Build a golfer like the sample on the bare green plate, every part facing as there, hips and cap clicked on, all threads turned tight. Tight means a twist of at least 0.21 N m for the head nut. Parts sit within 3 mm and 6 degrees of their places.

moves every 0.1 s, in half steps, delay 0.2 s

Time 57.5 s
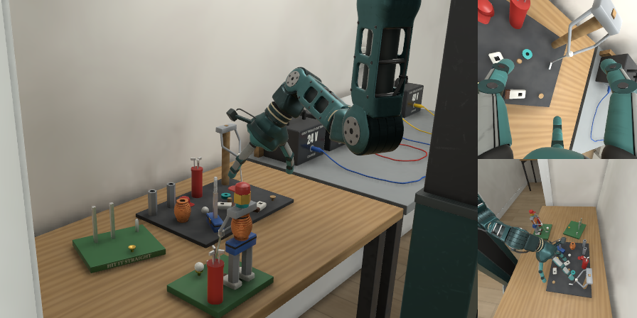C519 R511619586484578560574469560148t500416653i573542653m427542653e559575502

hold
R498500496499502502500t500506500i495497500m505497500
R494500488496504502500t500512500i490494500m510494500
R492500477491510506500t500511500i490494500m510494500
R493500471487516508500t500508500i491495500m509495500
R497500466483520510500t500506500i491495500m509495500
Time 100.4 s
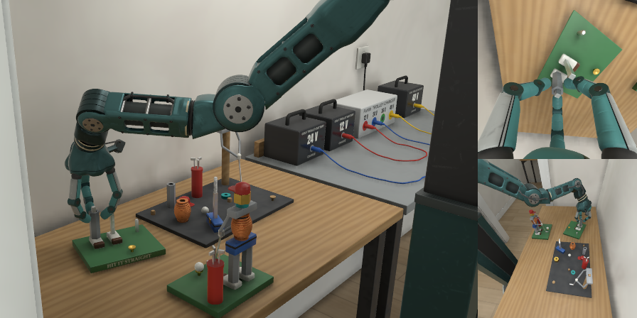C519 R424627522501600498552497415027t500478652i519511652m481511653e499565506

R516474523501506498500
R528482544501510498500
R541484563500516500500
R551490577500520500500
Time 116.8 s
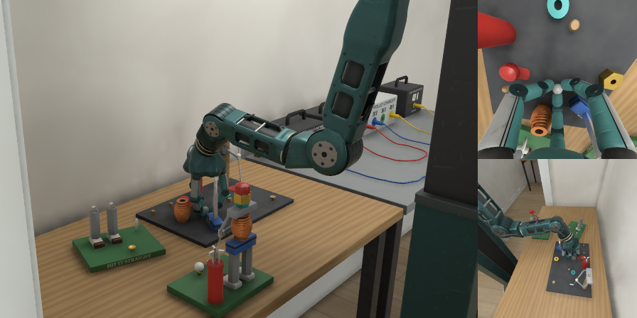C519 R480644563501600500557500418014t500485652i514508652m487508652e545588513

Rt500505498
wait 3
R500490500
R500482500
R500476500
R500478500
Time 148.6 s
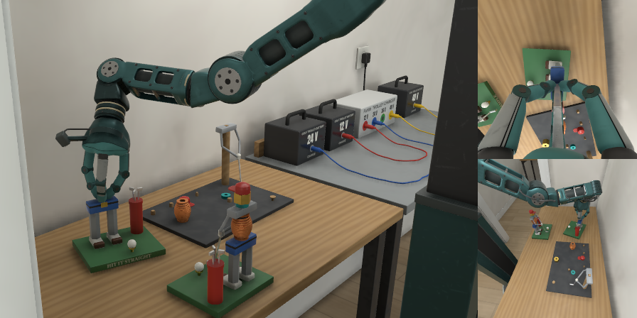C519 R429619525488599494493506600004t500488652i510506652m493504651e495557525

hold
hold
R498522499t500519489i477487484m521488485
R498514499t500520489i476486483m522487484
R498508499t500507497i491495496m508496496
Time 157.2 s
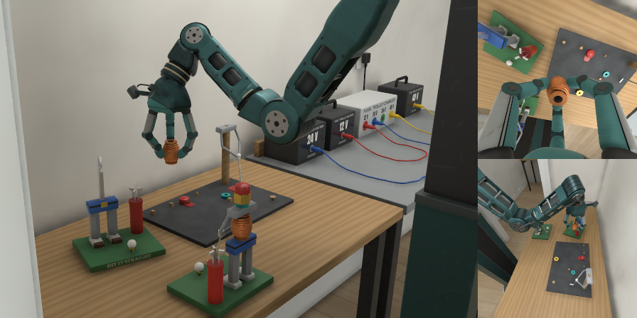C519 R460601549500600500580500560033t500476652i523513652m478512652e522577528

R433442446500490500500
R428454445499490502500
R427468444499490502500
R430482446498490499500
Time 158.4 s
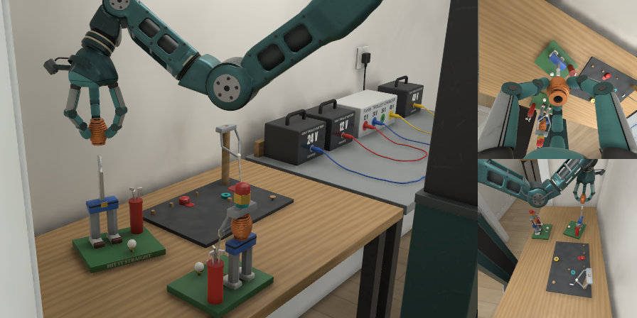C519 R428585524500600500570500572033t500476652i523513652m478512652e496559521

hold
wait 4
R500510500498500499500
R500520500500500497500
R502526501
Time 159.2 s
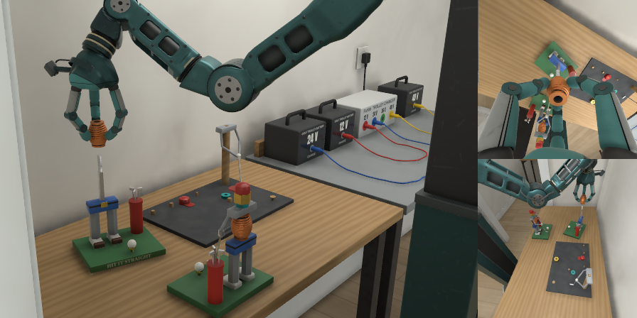C519 R428586524500600500570500572033t500476652i523513652m478512652e496560521

R500522500
R500516500
R500510500
hold
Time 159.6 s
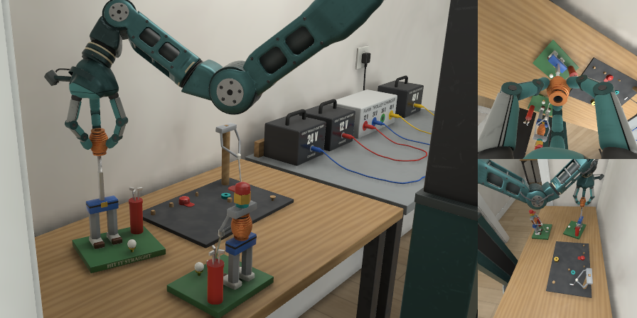C519 R428590524501600499570500572033t500476652i523513652m478512652e497561521

hold
hold
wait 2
R500514500
R500530500
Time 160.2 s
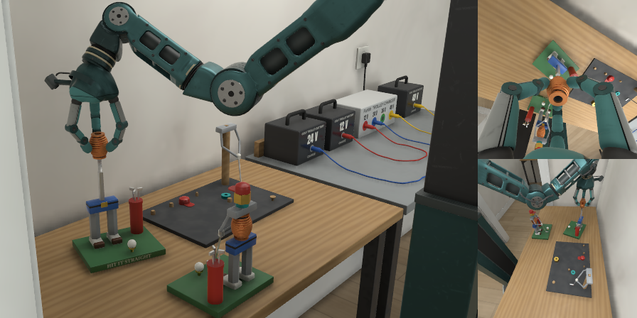C519 R428592524501600500570500572033t500476652i523513652m478512652e498562521

R502550501
R500562500
R500570500
R500568500
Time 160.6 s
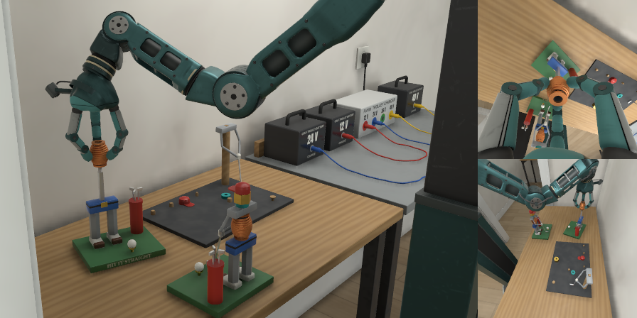C519 R428598524501600500570500572033t500476652i523513652m478512652e499563520

R500554500
R500538500t500506498i492496497m509496496
R500524500t500502499i497499499m503498499
R500514500t500499500i501500500m499500500
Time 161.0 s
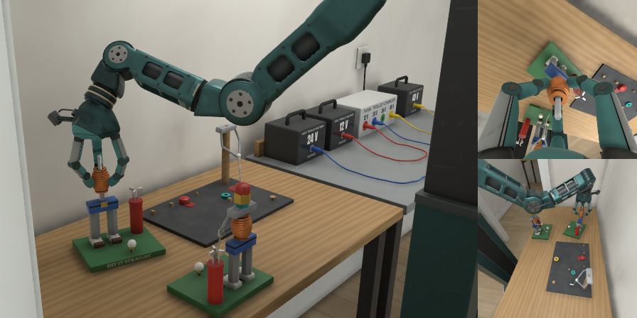C519 R428612524501600500570499572033t500476652i523513652m478513652e502566520

Rt500499500i501501500m499501500
Rt500498500i502501500m499501500
Rt500498500i502501500m498501500
Rt500497500i503502500m497502500
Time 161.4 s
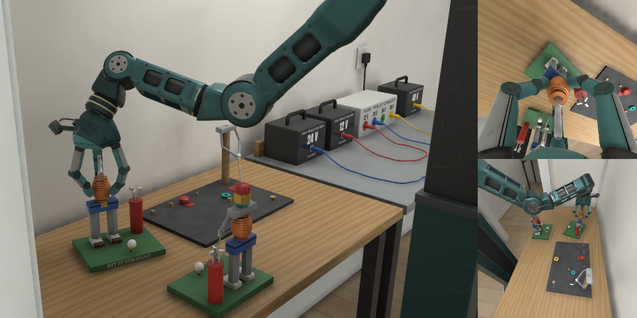C519 R428615524501600500570500572036t500475652i524514652m477513653e503567519

Rt500496500i502501500
Ri501500500
hold
Rt500499500
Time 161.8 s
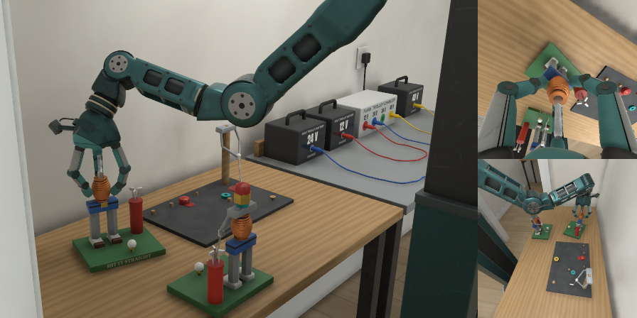C519 R428615524501600500570500572044t500471652i527515652m474515653e503567519

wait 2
R500488500
R500470500
R500448500
R502434501
R500428500
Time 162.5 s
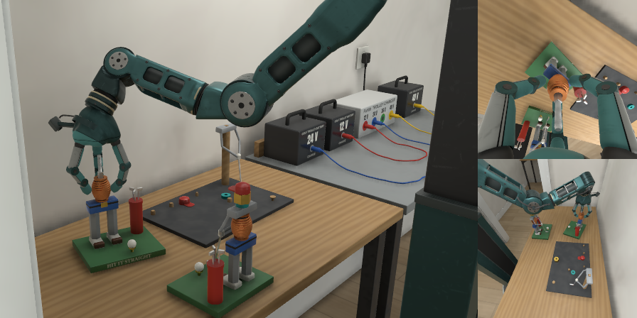C519 R428612524501600500570500572045t500469652i527515652m473515653e502567519

R500432500t500499500i501500500m499500499
R500444500
R502460504m499500500
R512472518498502499500
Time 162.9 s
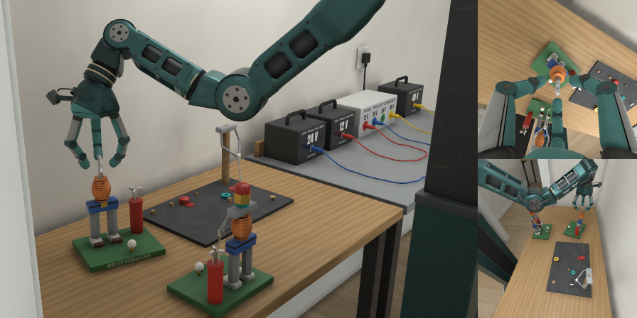C519 R428598524501600500570500572045t500469652i527516652m473515653e499564520

R525480534498506499500
R540486557500508500500
R552490575500510500500
R560492586500512500500
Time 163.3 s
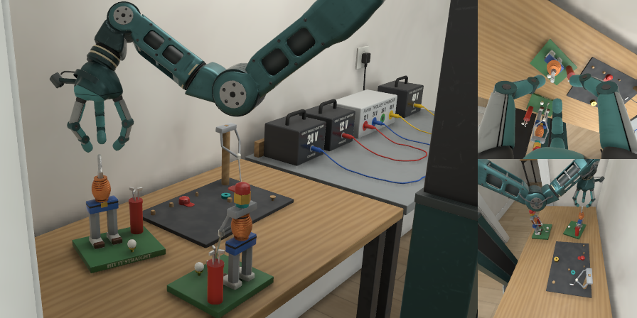C519 R430591528501600499571500570047t500468652i527516652m473516652e499563523

R565494589501514498500
R564494591501514498500
R564498591501514498500
R562498590500512500500
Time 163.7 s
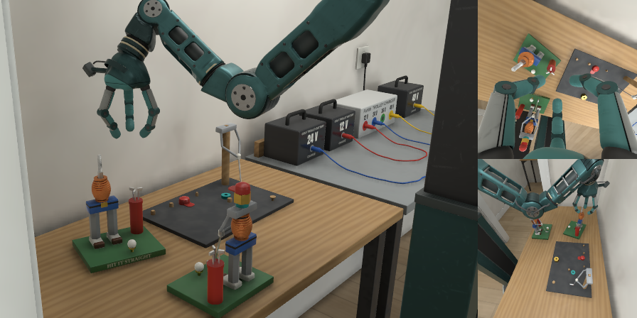C519 R443589545500600499577500564047t500468652i527516652m473516652e506566531

R564500591500512500500
R562500592500514500500
R564502591501514498500
R564504591503514500500
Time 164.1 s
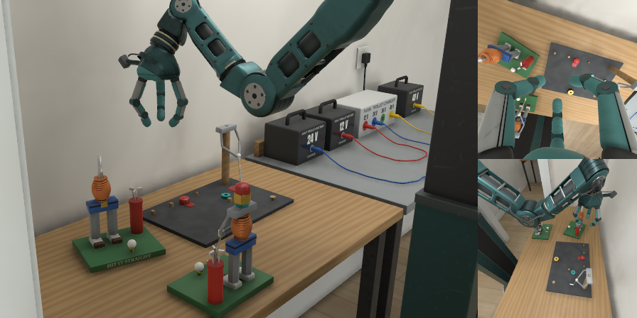C519 R456589564500600499583500556047t500468652i527516652m473516652e514567540

R562506590503514500500
R562506590500514500500
R562506590500512500500
R560510588500512500500
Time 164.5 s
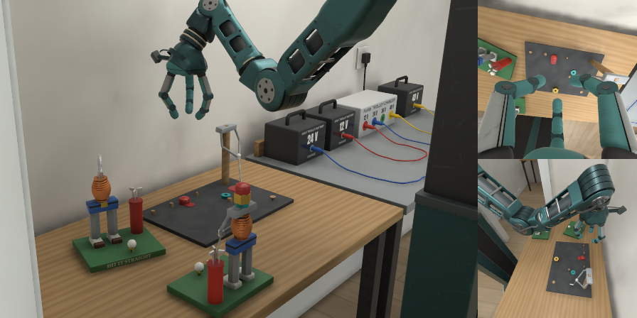C519 R470590583500600500588500547047t500468652i527516652m473516652e521567548

R557514583503512500500
R550516572503512500500
R540518557500510500500
R529518539500506500500
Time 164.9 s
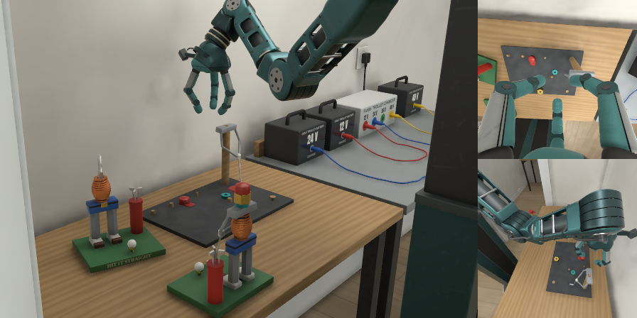C519 R483592602500600499592500539047t500468652i527516652m473516652e528563557

R517520524
R506516512
R500512503
hold
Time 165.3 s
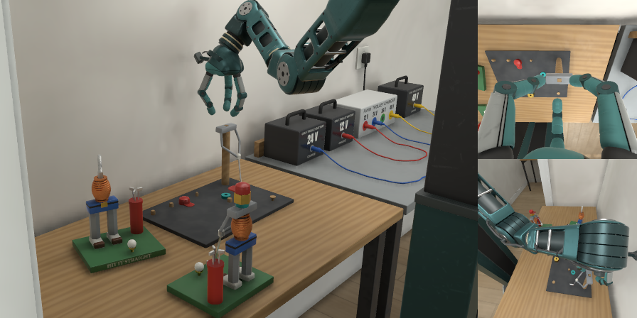C519 R489596611500600499594500535047t500468652i527516652m473516652e532561561

hold
R500500500
hold
hold
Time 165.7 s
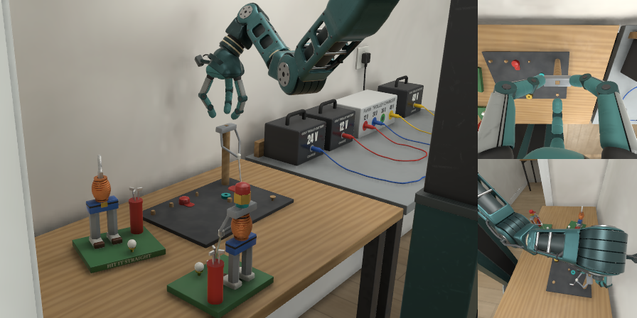C519 R489598612500600500594500535047t500468652i527516652m473516652e532561561

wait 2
R500512500
R500526500
R500536500
R499536502502502501500t500503500i498499500m502499500
R500528500t500508500i493496500m507496500
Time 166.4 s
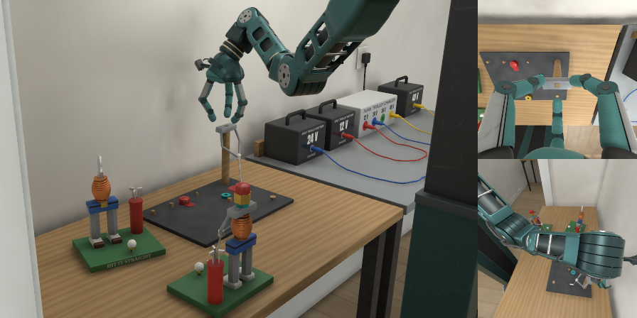C519 R489601612500600500594500535047t500468652i527516652m473516652e532562561

R500516500t500501500i498499500m502499500
R500508500t500505499i494496498m507496498
Rt500504500i497498500m503498500
Rm504498500
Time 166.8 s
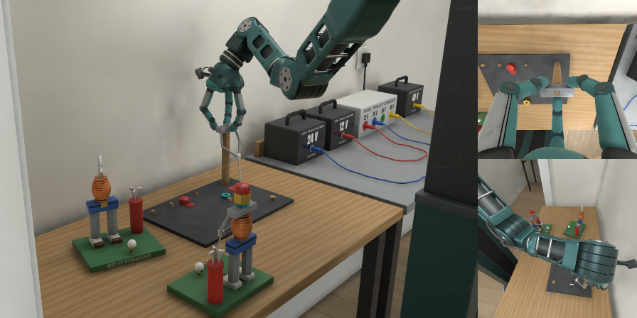C519 R489606612500600500594500534038t500473652i524514652m477514652e533564559

Rt500500501i498499501m498501500
Rt500501499i498499499m503498499
Rt500505498i494497497m507496497
Rt500507497i492495496m510494496
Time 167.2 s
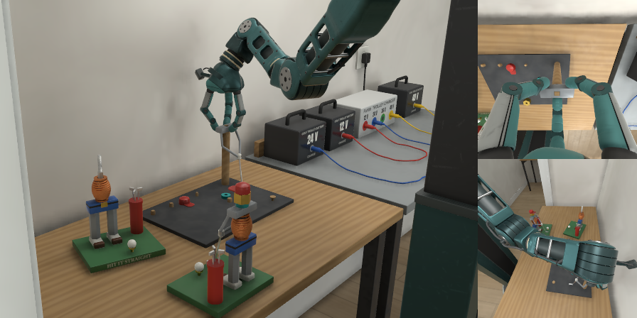C519 R489607612500600500594500534032t500476653i521512652m478513652e533564559

hold
R500494500t500506498m510494496
R501486498m511494496
R501478498i493496497m512493495
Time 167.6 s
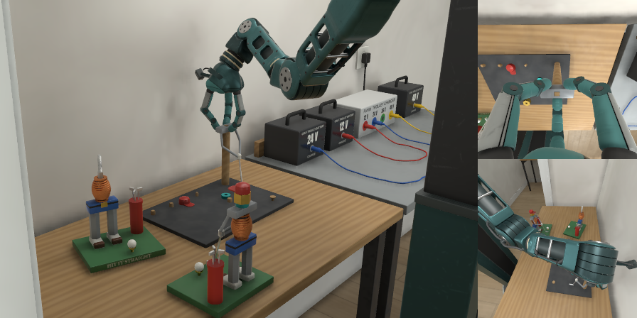C519 R489607612500600500594500534027t500479651i518510651m479512652e533564559

R501474498
R500474500m513493494
R500480500t500505498m512493495
R499488502
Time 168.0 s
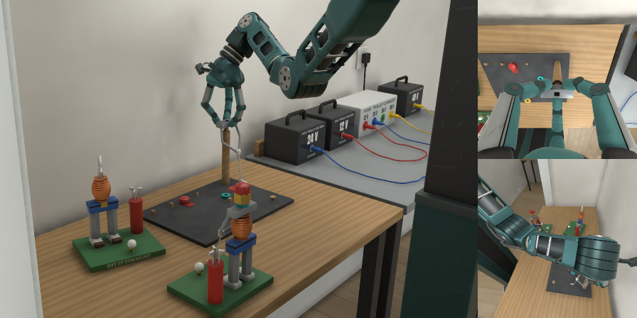C519 R489602612500600500594500534025t500481651i517510650m479512653e533563560

hold
hold
hold
hold
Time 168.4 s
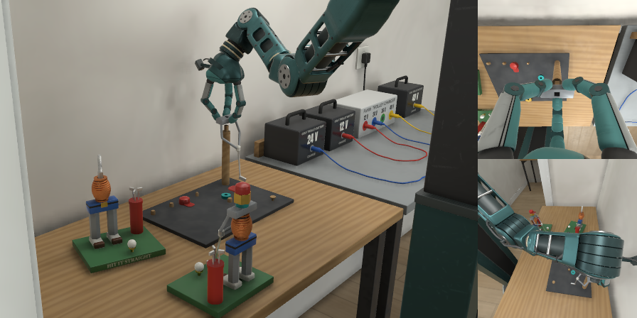C519 R489601612500600500594500534025t500481651i516509650m478512653e533562560

R500486497
R497472493
R487456481
R475448466500502497500
R460446445500506497500
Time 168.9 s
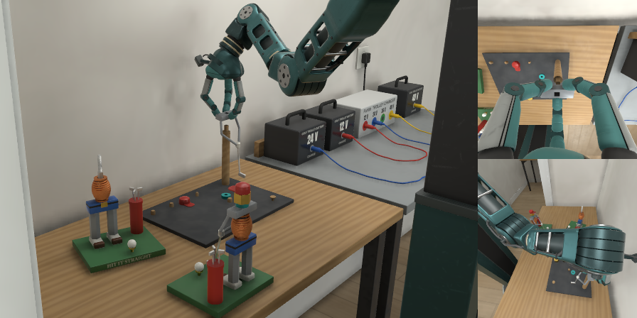C519 R489597611499600501594500534025t500481651i516509650m478512653e532562561

R450452428500508497500
R442462418497508498500
R441468417497508498500
R441474417498508499500
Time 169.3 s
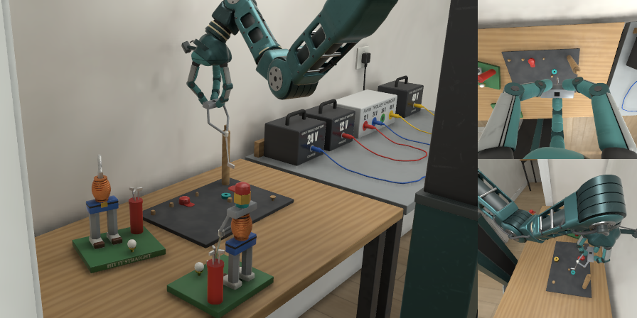C519 R480586599501600501595499530025t500481651i516509650m478512653e527563557

R441480417500508497500
R439484416500508497500
R437484415498508499500
R439488413498508499500
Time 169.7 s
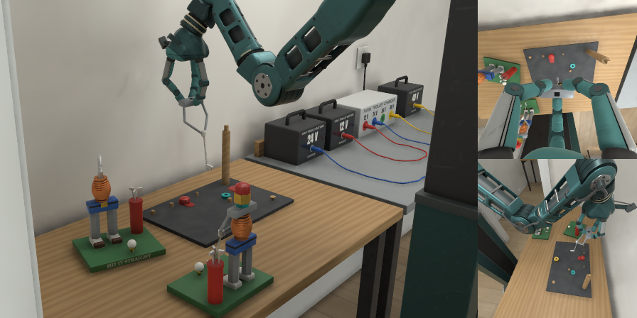C519 R467581581503600500597497524025t500481651i516509650m478512653e519565549

R439490413498508499500
R439492413498508499500
R437494415498508499500
R439496416500508497500
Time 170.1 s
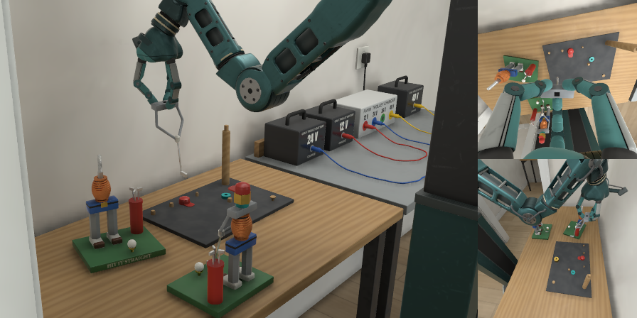C519 R454579563504600499598497518025t500481651i516509650m478512653e510565540

R439498413500508497500
R440500414498508499500
R441502417498508499500
R447504426500508500500
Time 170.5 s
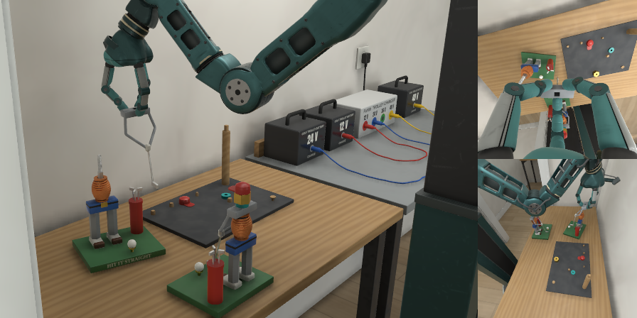C519 R441579545506600498599494513025t500482651i516509650m478512653e502563530

R454508436500506500500
R464510450500506500500
R474512464
R487520481500502500500
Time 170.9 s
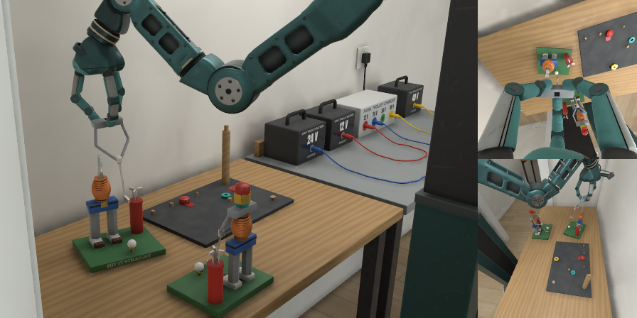C519 R430580530507600497600494507025t500482651i516509650m478512653e496560520

R496526492
R501530498
R502528501
R502520501
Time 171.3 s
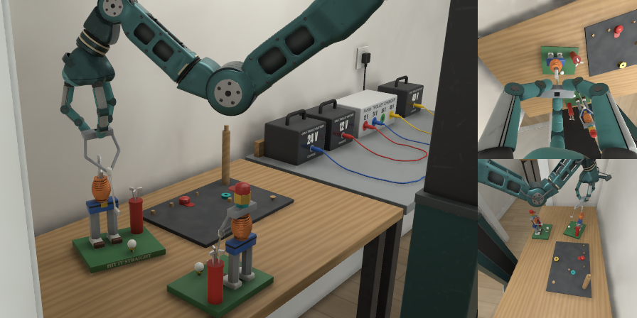C519 R427585526507600497600493506025t500482651i516509650m478512653e496561517

R502514501
R500506500
hold
hold
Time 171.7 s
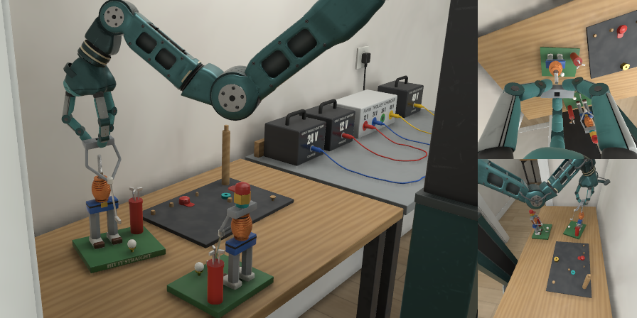C519 R427590526507600497600494506025t500482651i516509650m478512653e498563517

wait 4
R502508501494500501500
R502520501492500501500
R502524504493500503500
R500522503
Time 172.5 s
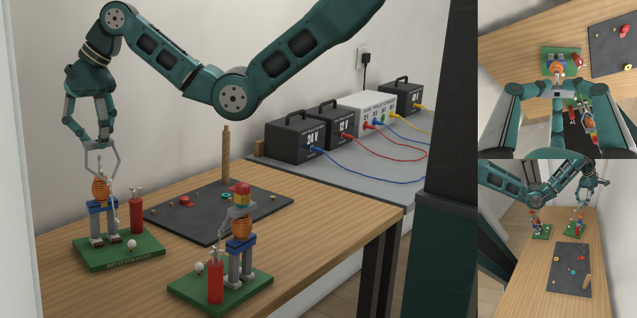C519 R427591526506600495600494506025t500482651i516509650m478512653e498563517

R500516500
R500510497
R501504498
hold
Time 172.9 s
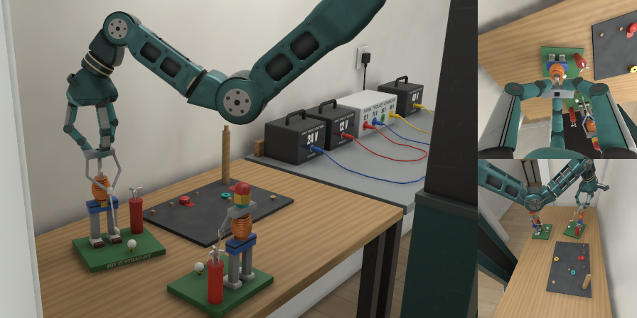C519 R427595526505600493600496506025t500482651i516509650m478512653e500565518

hold
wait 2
R500512500
R500528500
R500536500
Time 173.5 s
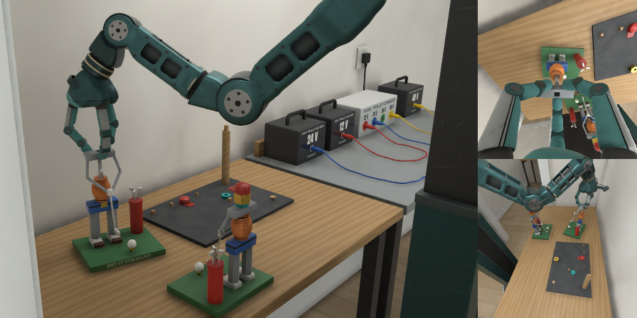C519 R427596526505600493600495506025t500482651i516509650m478512653e500565517

R500534500
R500524500
R500514500
hold
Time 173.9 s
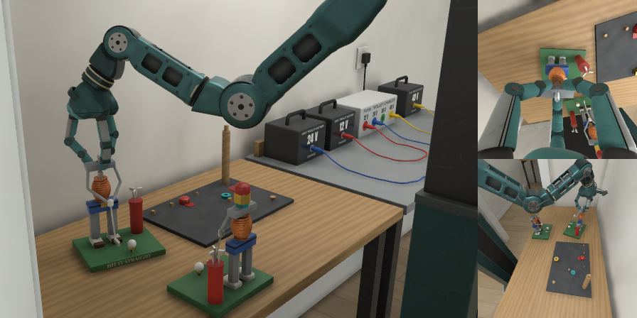C519 R427602526505600493600495506025t500482651i516509650m478512653e502567517

hold
hold
hold
hold
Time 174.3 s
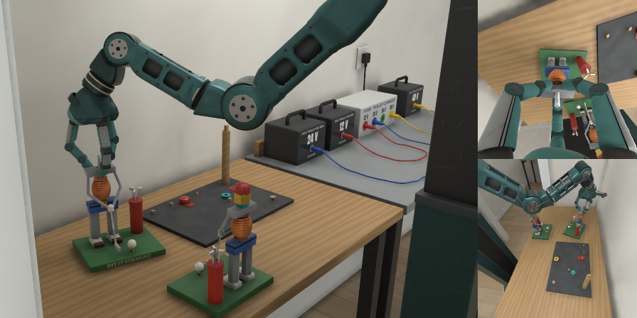C519 R427604526505600493600495506025t500482651i516509650m478512653e503567517

R501504498
R500510500
R502510501
R502506501
R500504500
hold
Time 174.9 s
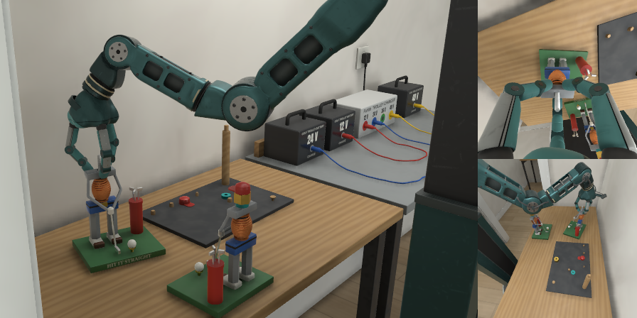C519 R427606526505600493600495506024t500482651i516509650m478512653e503568517

hold
Rt500503499m512493495
Rt500494502i503502502m504498499
Rt500472507i523513507m483510504
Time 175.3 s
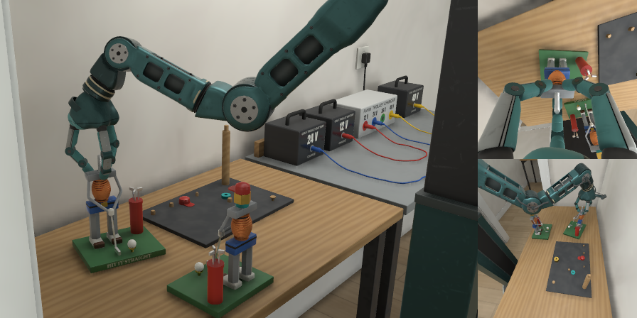C519 R427607526505600493600495506024t500482651i516509650m478512653e503568517

Rt500454507i537521507m470517505
Rt500447499i544525502m460523501
Ri535520496m468518496
Rt500480494i523513494m476514494
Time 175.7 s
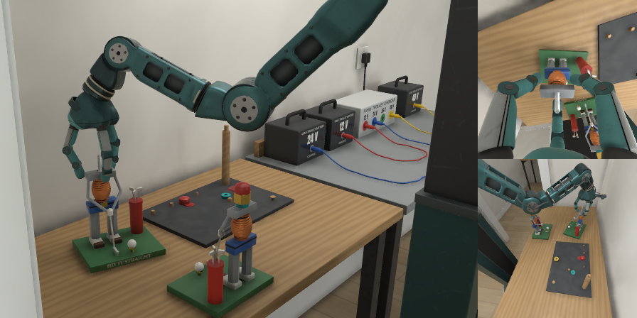C519 R427607526505600493600495506069t500454658i536521657m464521657e503568517

Rt500492498
Rt500498500i505503498m493504498
Rt500499500
hold
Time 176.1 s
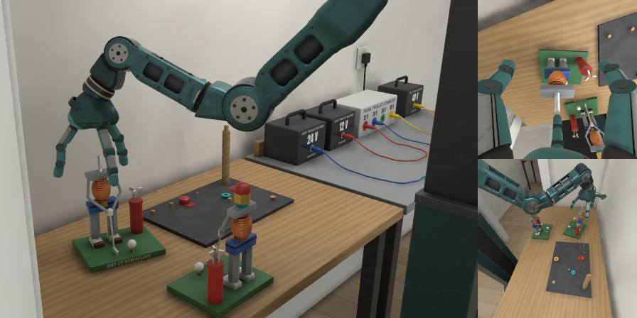C519 R427607526505600493600495506148t500417653i571541653m429541653e503568517

R500498500
R500486500
R500472500
R502462501
